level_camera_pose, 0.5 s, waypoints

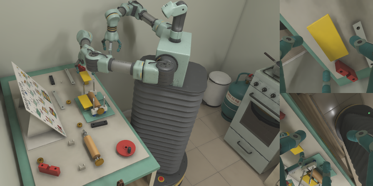R -116 805 1407, -1 100 1, 85 2 -52, 84, tips 0 -50 147, 43 25 147, -43 25 147. L -270 917 1327, 0 100 -1, -89 0 -46, 95, tips 0 55 147, 48 -28 147, -48 -28 147. Base. Camera 1847, 6 63 77, 100 -9 0
R471701602499600501585502448084t500500500i500500500m500500500 L433729582500600499411500454095t500500500i500500500m500500500 B500500500

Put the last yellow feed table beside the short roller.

R471701602499600501585501447084i500501500 L433739581
